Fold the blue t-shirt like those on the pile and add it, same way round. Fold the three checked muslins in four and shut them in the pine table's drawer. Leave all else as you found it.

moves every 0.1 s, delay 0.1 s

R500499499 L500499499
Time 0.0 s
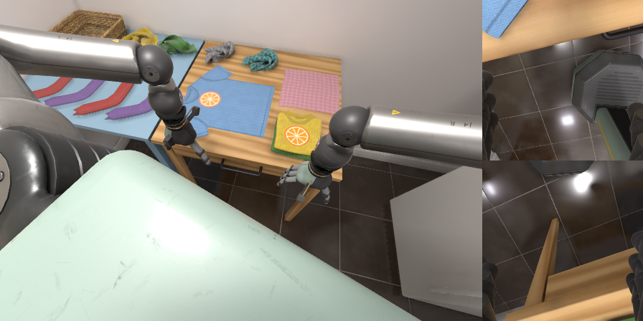C561 R552650310500600500414500551126t500425645i523574647m500574647r477574647e609547277 L458641341501600501585500448126t500576645i523426647m500426647r477426647e390546330 E531561

R503496500500495500500t500503500i500496500m500496500r500496500 L505497502500495500500t500496500i500504500m500504500r500504500
R508492503500488500500t500507500i500493500m500493500r500493500 L513494506500488500500t500493500i500508500m500508500r500508500
R512490504500485500500t500510500i500490500m500490500r500490500 L519492509500484500500t500490500i500510500m500510500r500510500
R513489505500484500500t500511500i500490500m500490500r500490500 L520491510500483500500t500489500i500510500m500510500r500510500
R512488505500483500500t500509499i500490499m500490499r500490499 L520491510500483500500t500491500i500510500m500510500r500510500
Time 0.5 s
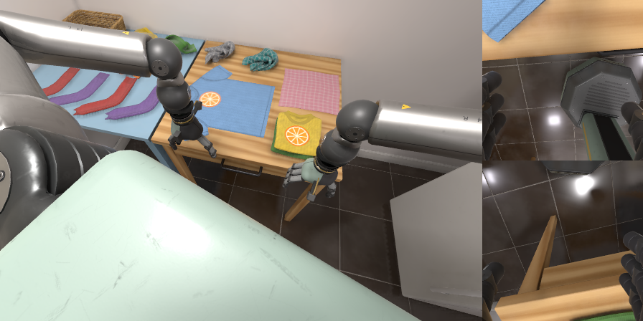C561 R556646312500600500406500535114t500433646i523565647m500565647r477565647e610544276 L464639344501600500593499464115t500567645i523435647m500435647r477435647e395543335 E531561

R511488504500483500500t500507499i500490499m500490499r500490499 L519491509501483500500t500492500i500511500m500511500r500511500
R511489504501483500500t500506500i500489500m500489500r500489500 L518491509501484500500t500494500i500511500m500511500r500511500
R511489504501483500500t500506500i500489500m500489500r500489500 L518492510500483500500t500494500i500511500m500511500r500511500
R512489504500483500500t500507500i500489500m500489500r500489500 L519492510500483500500t500493500i500511500m500511500r500511500e521488512
R512488505500483500500t500509500i500488500m500488500r500488500e500486497 L519491510500483500500t500492499i500511500m500511500r500511500
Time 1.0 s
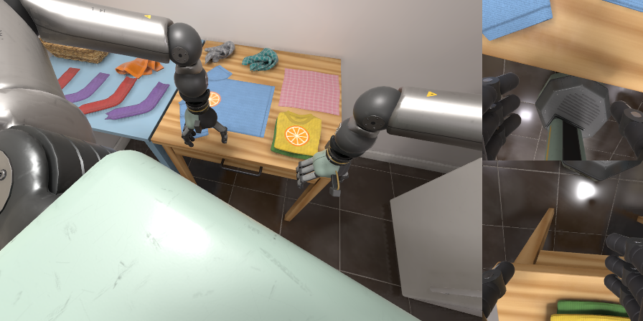C561 R562640315500600500400500503088t500443645i523548647m500548647r477548647e613538273 L475635350501600500600499497088t500557646i523451647m500451647r477451647e405538342 E531561

R511488505500484500500t500509500i500488500m500488500r500488500 L520491510500483500500t500491499i500511500m500511500r500511500
R511488504500484500500t500510500i500488500m500488500r500488500 L519492509500483500500t500491500i500512500m500512500r500512500
R512489504500483500500t500510500i500495500m500495500r500495500 L518492509500484500500t500490500i500510500m500510500r500510500
R512489505500483500500t500510500i500495500m500495500r500495500 L519491510500483500500t500490500i500505500m500505500r500505500
R512489505500483500500t500510500i500496500m500496500r500496500 L520491510501483500500t500490500i500503500m500503500r500503500
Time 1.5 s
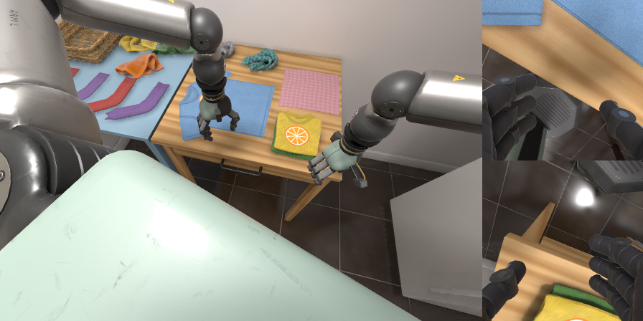C561 R567635318500600500403500474063t500454645i523534647m500534647r477534647e614531270 L484631356500600500597500525063t500547645i523466647m500466647r477466647e416533348 E531561

R511489504500483500500t500510499 L519491509501484500500t500490500
R511488504500484500500t500503499 L519491509500484500500t500499500i500502500m500502500r500502500
R511488504500484500500t500512498i500493499m500493499r500493499 L519491510500483500500t500492499i500506499m500506499r500506499
R511489504500483500500t500502500i500499500m500499500r500499500 L518492510500483500500t500498500i500501500m500501500r500501500
R512488505501483500500t500502500e499488497 L519492509500483500500e522492504
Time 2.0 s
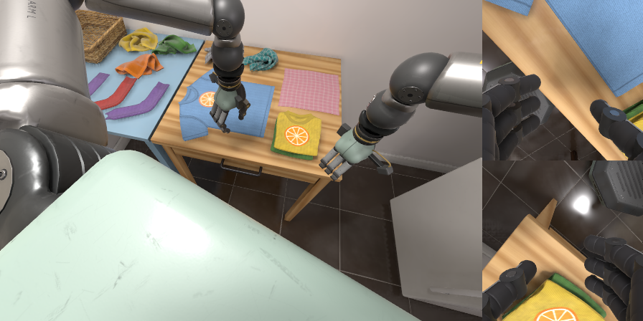C561 R574628321500600500419500442044t500467644i523528646m500528646r477528646e615526268 L495626363500600500582500558047t500536645i523471647m500471647r477471647e426530351 E531561

R512489505501483500500t500500501i500503500m500503500r500503500 L519491509500483500500t500497500i500498500m500498500r500498500e523486503
R512489504500483500500i500502500m500502500r500502500 L519491510501483500500e523489503
R511489503500484500500 L519491510501483500500e521494503
R511488505500484500500 L518492509500483500500t500499500
R508491503500488500500 L513493506500488500500
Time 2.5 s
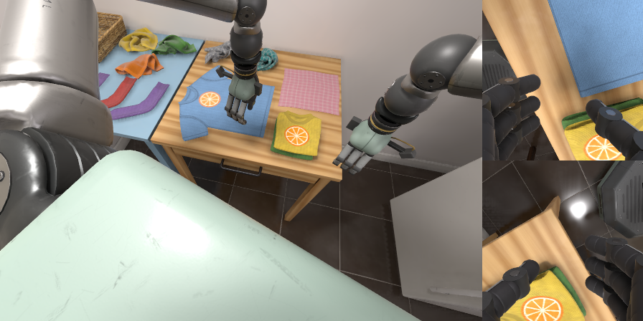C561 R580622324500600500441500419045t500467645i523530646m500530646r477530646e614520265 L506622369500600500558500581045t500533645i523470647m500470647r477470647e437525353 E531561

R503496501500494500500 L506496502
R500499498
hold
R500499499
hold
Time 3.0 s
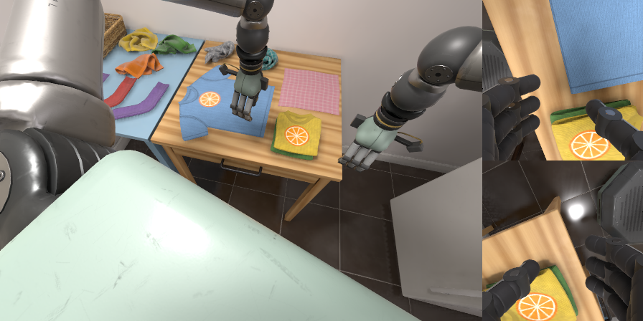C561 R582621325500600500449500414045t500468645i523530646m500530646r477530646e614518265 L508620370500600500552500585045t500532645i523470647m500470647r477470647e440525353 E531561

hold
L500499498
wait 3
B502501501
B508505505
B516510509
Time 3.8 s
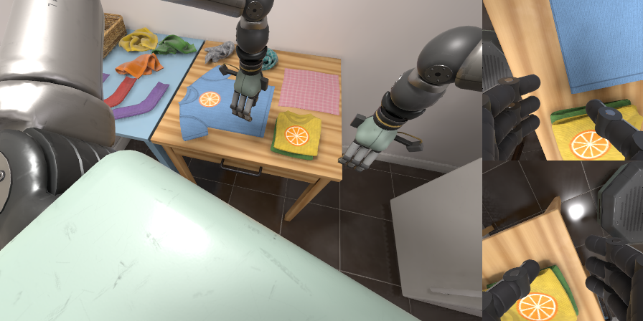C561 R582621325500600500448500414045t500468645i523530646m500530646r477530646e614518265 L508620370500600500552500585045t500532645i523470647m500470647r477470647e440525354 E531561

B524516514
B531521518
B537524521
B542527524
B545530527
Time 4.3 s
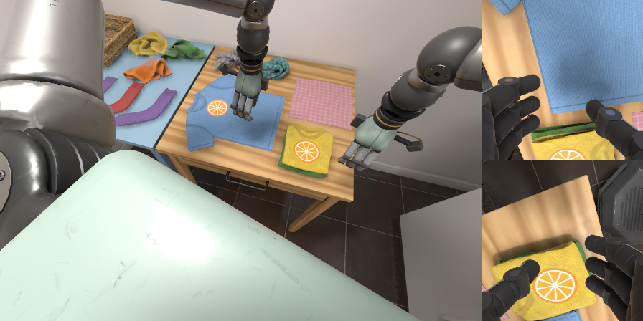C561 R582621326499600500448500414045t500468645i523530646m500530646r477530646e614518266 L508621370500600500552500585045t500532645i523470647m500470647r477470647e441525354 E531561

B548533528
B550534529
B550534530
B549533530
B548532528
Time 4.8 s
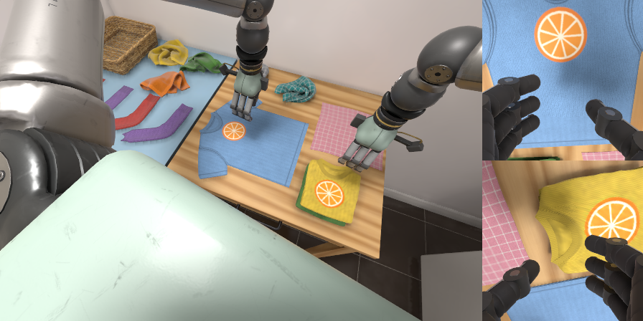C561 R582621325500600500448500414045t500468645i523530646m500530646r477530646e614518265 L508620370500600500552500585045t500532645i523470647m500470647r477470647e440525353 E531561

B545530526
B541527524
B535523521
B529519517
B522514513
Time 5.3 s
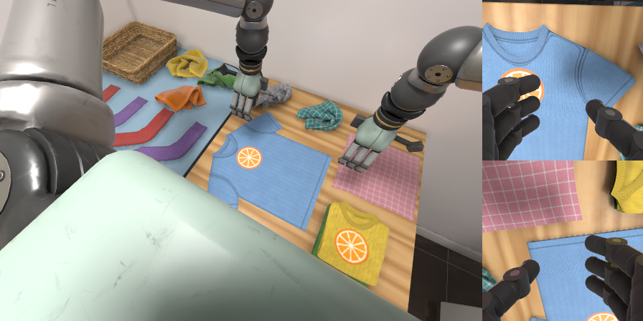C561 R582621325500600500448499414045t500468645i523530646m500530646r477530646e614518264 L508621369500600500552500585045t500532645i523470647m500470647r477470647e440525352 E531561

B515509509
B507504505
hold
hold
hold
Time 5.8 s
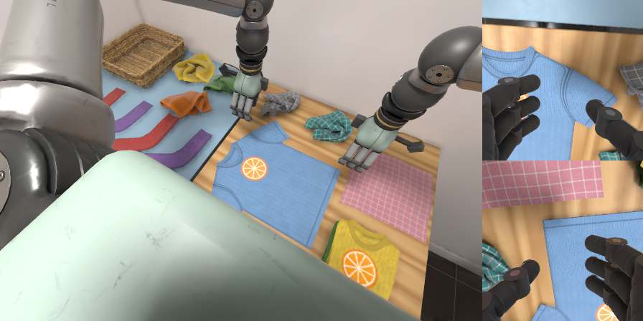C561 R582621325500600500448500414045t500468645i523530646m500530646r477530646e614518264 L508620369500600500552500585045t500532645i523470647m500470647r477470647e440525352 E531561

hold
hold
hold
hold
hold
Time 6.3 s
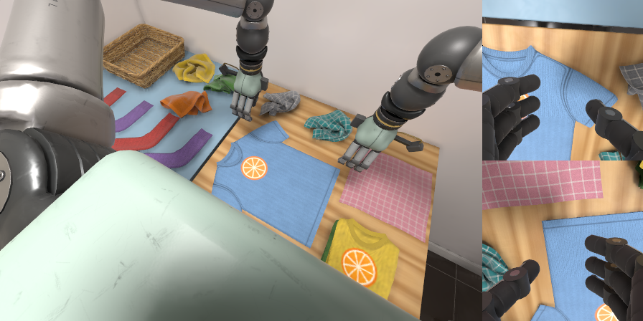C561 R582621325500600500448500414045t500468645i523530646m500530646r477530646e614518265 L508621370500600500552500585045t500532645i523470647m500470647r477470647e440525353 E531561

E496499
E476495
E445489
E415483
E400479
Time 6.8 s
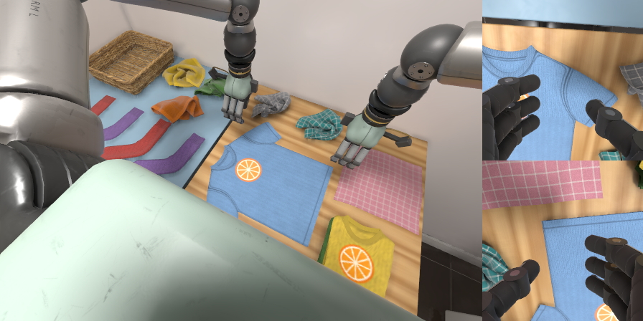C560 R574621332500600500456500410045t500468645i523530646m500530646r477530646e611518275 L496621370500600500545500590045t500532645i523470647m500470647r477470647e430525347 E526560

E405480
E432486
hold
hold
hold
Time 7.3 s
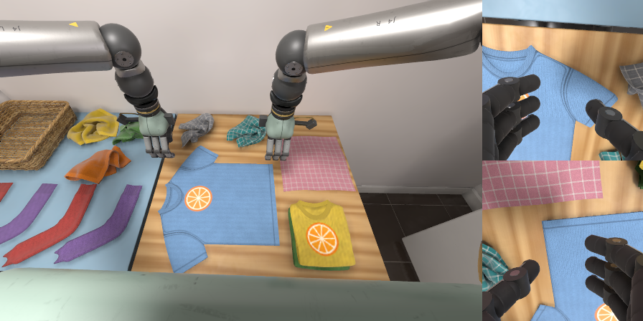C555 R528622352500600500497500400045t500468645i523530646m500530646r477530646e586520315 L442622354500600500504500600045t500532645i523470647m500470647r477470647e391526307 E502555

hold
hold
hold
R501501498 L501501498
R500509495 L502509495
R500517491 L504517492
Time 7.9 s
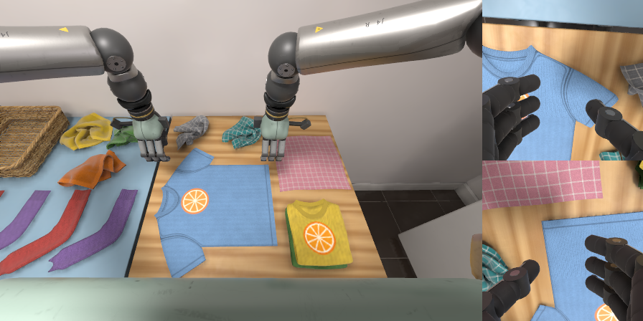C555 R525623352500600500500500400045t500468645i523530646m500530646r477530646e583520317 L439622352500600500501500600045t500532645i523470647m500470647r477470647e389527303 E500554

R500521490 L504521491
R500521490 L504521490
R500521490 L505521490
R500521489 L505521490
R500521489 L504521490
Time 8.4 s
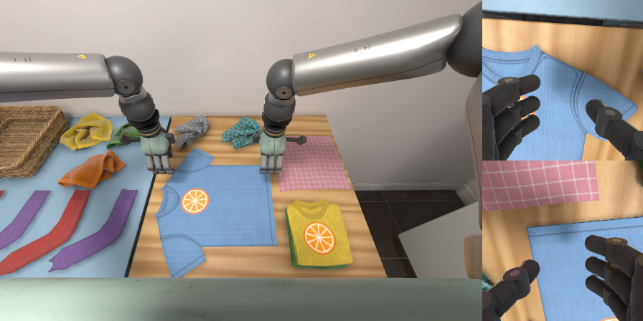C555 R524635347500600500500500400045t500468645i523530646m500530646r477530646e583526319 L441635347500600500501500600045t500532645i523470647m500470647r477470647e388532305 E500554

R501521491501501500500 L504521491
R501522494 L503522494
R500523496500500500500 L502523497e507510507
R500523498 L501522499
R501521499e492513504 L500521499
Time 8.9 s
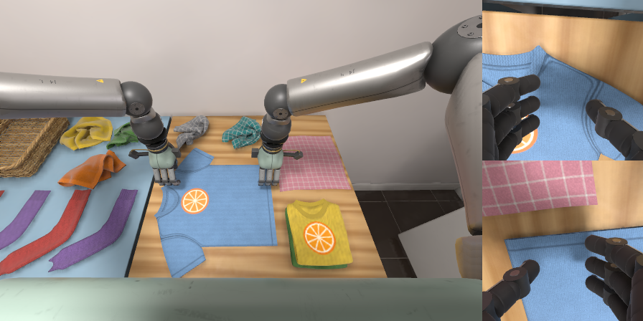C555 R524648344500600500499500400045t500468645i523530646m500530646r477530646e582534321 L442648345500600500501500600045t500532645i523470647m500470647r477470647e390539307 E500554

R501512499 L500512498
R500503499 L500503498
hold
hold
hold
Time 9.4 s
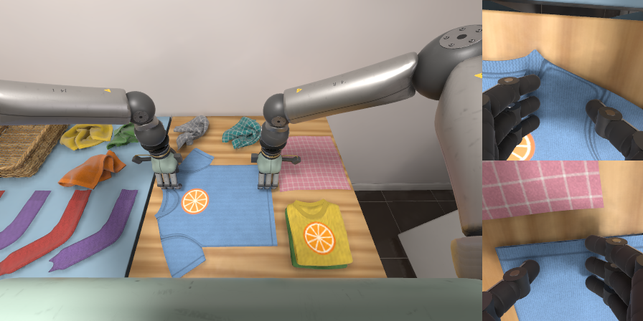C555 R524653344500600500500500400045t500468645i523530646m500530646r477530646e581538322 L442653344500600500501500600045t500532645i523470647m500470647r477470647e390542308 E500554

L501499500
R501499499
R501498499
hold
hold
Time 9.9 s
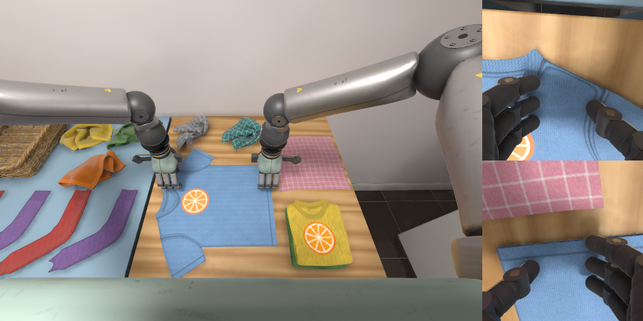C555 R524652344500600500500500400045t500468645i523530646m500530646r477530646e581538322 L442653345500600500501500600045t500532645i523470647m500470647r477470647e390542308 E500554

hold
R501500499
R501501499 L501501499
R501502499 L501502499
R501502499 L500502499
R500502499 L500502499
R500502499 L500502499
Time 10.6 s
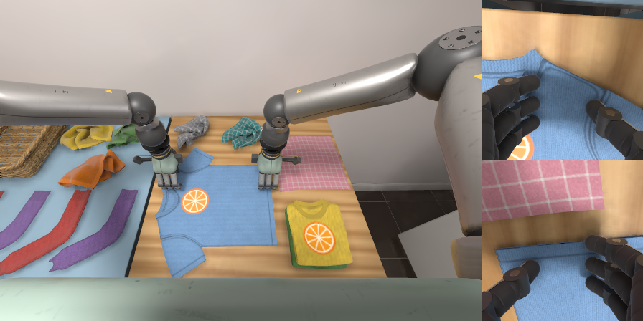C555 R524653344500600500500500400045t500468645i523530646m500530646r477530646e581538322 L442653345500600500501500600045t500532645i523470647m500470647r477470647e391543308 E500554

R501502499 L500502499
R501502499 L501502499
R501502499 L501502499
R500502499 L500501499
R500502499 L500501499
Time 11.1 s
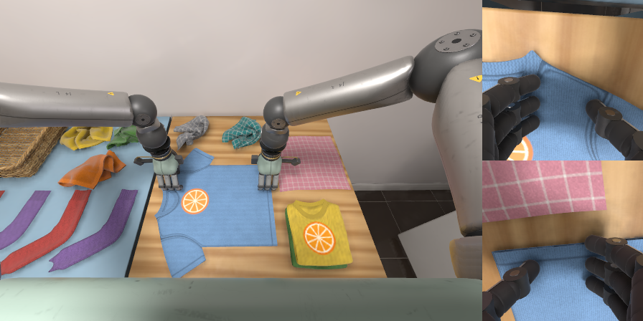C555 R524655344500600500500500400045t500468645i523530646m500530646r477530646e581540323 L442655345500600500501500600045t500532645i523470647m500470647r477470647e391544309 E500554

R501502499 L501502499
R501503499 L501503499
hold
L500502499
R501502499
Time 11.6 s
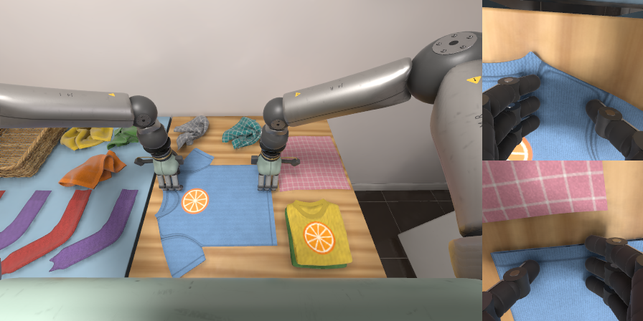C555 R524655345500600500500500400045t500468645i523530646m500530646r477530646e580540323 L442656345500600500501500600045t500532645i523470646m500470646r477470646e391544309 E500554

hold
Rr500501501
Rm500501501
Ri500501501
hold
Rt500504500i500497500m500497500r500497500 Lt500496500i500503500m500503500r500503500
Rt500505500i500495500m500495500r500495500 Lt500495500i500505500m500505500r500505500
Rt500505500i500495500m500495500r500495500
Rt500505500i500495500m500495500r500495500 Lt500495500i500505500m500505500r500505500
Rt500505500i500495500m500495500r500495500 Lt500495500i500504500m500505500r500504500
Rt500505500i500495500m500495500r500495500 Lt500495500i500504500r500504500
